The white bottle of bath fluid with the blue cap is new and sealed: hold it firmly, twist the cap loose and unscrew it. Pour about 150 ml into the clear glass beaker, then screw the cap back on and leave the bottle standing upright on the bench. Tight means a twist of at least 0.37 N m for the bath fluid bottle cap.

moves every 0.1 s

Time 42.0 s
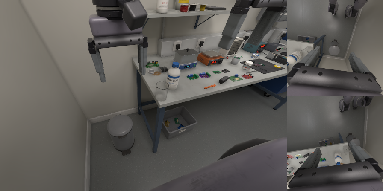C543 R558525330499600500405499469094e603488277 L482540316500600500405500469094e425500274

L500500500500500500468
R502502503501504502500 L500500501500501500500
R506505509503510504500 L500500502500502500500
R511510515505516507500 L501500503500504500500
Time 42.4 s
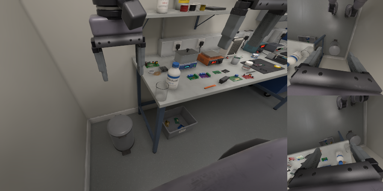C543 R560527333495600503402496479094e605490276 L482540317500600500404500471067e425500275

R514513520506522511500 L501500504500506500500
R516514523506525513500 L501500505500506500500
R517515524506525513500 L501500506500506500500
R517516523506525513500 L501501506500507500500
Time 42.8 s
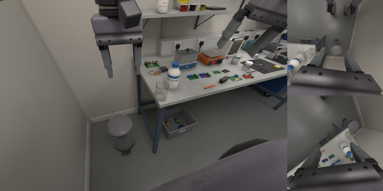C543 R567533343480596517404477515094e613499275 L482540319500600500402500481062e426501275

R517517522505525513500 L501500505500506500500
R517518522504525514500 L501500505500506500500
R517519523504525515500 L501500505500506500500
R516520522504524515500 L502501505500506500500
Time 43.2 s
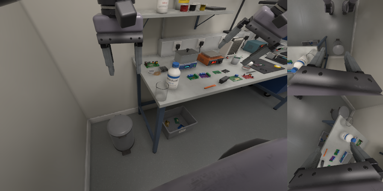C543 R575541353468589533424455547094e621513273 L483541322500600500401500490062e429502276

R515521520503524516500 L501501505500506500500
R511519518502520515500 L501500504500506500500
R506516515501516512500 L501500504500505500500
R505515513501514510500e493549512 L500501504500504500500
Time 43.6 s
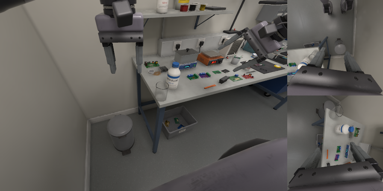C543 R580549361461580545452440564094e623541278 L483541323500600500400500498062e430503276

R508516511500514510500e494535503 L500501503500503500500
R507518514500517514500e492539500 L501500503500504500500
R506524518501520518500 L501501505500506500500
R504528519500521519500 L501502505500507500500
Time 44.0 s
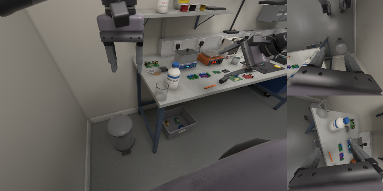C543 R583559368457570557486433573094e619559278 L483541325500600499400500506062e432504277

R501528517500521520500 L501501504501507500500
R497528517500520522500 L501501505501506500500
R494528516499519522500 L501502505500506500500
R490528515499518523500 L501503505500506500500
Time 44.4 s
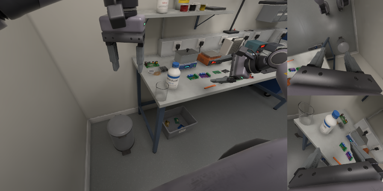C543 R581571375455556570531437571094e612575275 L484542327500600500401500516062e434505278

R485527514499516524500 L500503505500506500500
R480527512498515524500 L501503504500506500500
R477525511498515525500 L501503504500507500500
R472523509499513526500e464534492 L500504503500507500500
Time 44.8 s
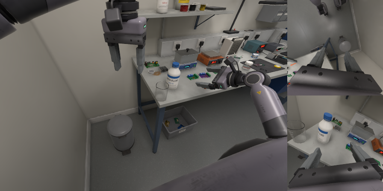C543 R572583380454540579567458561094e601590272 L484543329500600500403500526062e436506278

R469520506499511527500e460533492 L500505502500506500500
R466516503499510527500e459529491 L500505502500506500500
R465513501499508527500e459524490 L500504501500506500500
R471508500499505522500 L500504500500505500500
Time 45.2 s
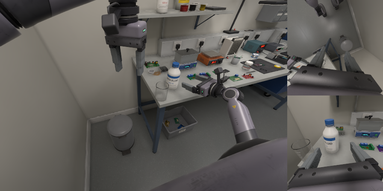C543 R558590382452522585586491551094e583603268 L484545330500600500406500534062e436508279

R479505499500503516500 L500503500500503500500
R489502499500501508500
hold
R500500500500500500500 L500500500
hold
R499501501
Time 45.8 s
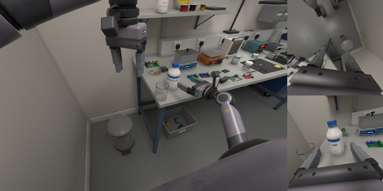C543 R553591382452517586587500549094e576606266 L484546330500600500407500536062e436508279

R495504510
R489508520
R484511528 L500501501500501500500
R482512532 L500500500
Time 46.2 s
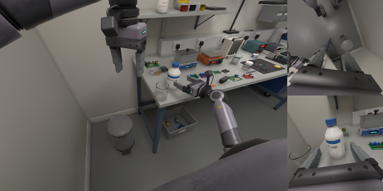C543 R549594390452517586587500549094e573604273 L484546330500600500407500536062e436508279

R481510533
R482508532e483491528
R484505528e484490525 L500500500
R487503522e489491519
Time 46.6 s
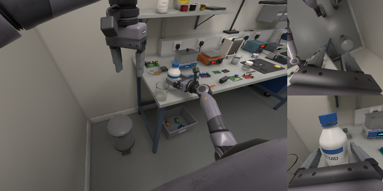C543 R541598403452517586587500549094e567600285 L484546330500600500407500537062e436508279

R491502517e492492515
R493502513e493493512
R496500507
R498500502
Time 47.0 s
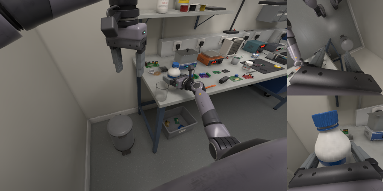C543 R538599409452517586587500549094e564598290 L484546330500600500407500537062e436508279

hold
R500500500500500500460
R501500500500500500460
R501500500500500500460
R500500500500500500460
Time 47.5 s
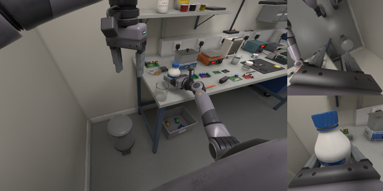C543 R538599409452517586587500549078e564598291 L484546330500600500407500537062e436508279

R500499500500500500490
R500493500500500500490
R500487500500500500490
R500480500
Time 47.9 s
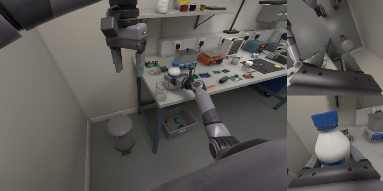C543 R538596409452518586587501549077e564597291 L484546330500600500407500537062e436508279

R500480500
R501486500
hold
hold
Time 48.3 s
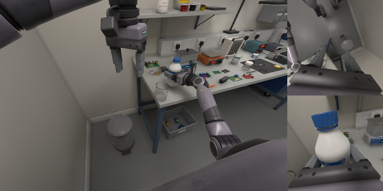C543 R538591409452517586587500549077e565597291 L484546330500600500407500537062e436508279

hold
hold
hold
R503498488500498500500
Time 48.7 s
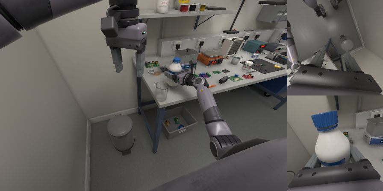C543 R538591409452517586587500549077e565597291 L484546330500600500407500537062e436508279

R507496474500497500500
R512494462500496500500e516514472
R515493454500495500500e519514466
R515494449500494500500e522512462
